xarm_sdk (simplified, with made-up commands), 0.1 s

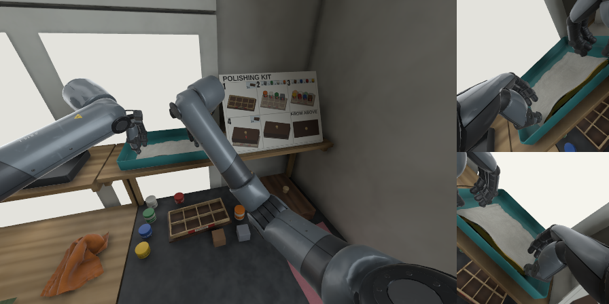R 675 -161 429, 6 1 -100, 100 0 6, 23, tips 17 27 123, 25 67 125, 6 66 124, -14 66 121. L 706 20 432, 6 -2 -100, -94 33 -7, 23, tips 17 -27 124, 25 -66 125, 6 -67 125, -14 -67 121. Base. Head -25 32. Camera 131 -38 720, 77 -36 -53, -42 -91 0
right.set_servo_cartesian([674.7, -161.3, 429.3, 176.3, -0.3, 89.9])
right.set_gripper_position(206)
right.move_thumb(17.1, 26.9, 123.2)
right.move_index(25.3, 66.8, 124.8)
right.move_middle(5.6, 66.5, 124.2)
right.move_ring(-14.3, 66.4, 121.0)
left.set_servo_cartesian([706.2, 19.6, 431.9, -176.2, 0.0, -109.4])
left.set_gripper_position(203)
left.move_thumb(16.8, -27.1, 123.6)
left.move_index(25.3, -66.3, 124.5)
left.move_middle(5.6, -66.7, 124.8)
left.move_ring(-14.4, -66.9, 121.0)
base.move(0.0, 0.0, 0.0)
head.move(-25.1, 32.0)

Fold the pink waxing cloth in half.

right.set_servo_cartesian([666.1, -160.2, 441.7, 174.6, -0.2, 89.9])
right.set_gripper_position(207)
right.move_thumb(16.9, 26.0, 123.2)
right.move_index(25.0, 67.6, 124.6)
right.move_middle(5.6, 67.1, 124.3)
right.move_ring(-14.3, 66.5, 121.0)
left.set_servo_cartesian([698.6, 21.3, 445.3, -174.6, -0.1, -109.4])
left.set_gripper_position(201)
left.move_thumb(16.7, -27.2, 123.5)
left.move_index(25.4, -66.9, 124.4)
left.move_middle(5.6, -66.5, 124.8)
left.move_ring(-14.3, -66.2, 120.9)
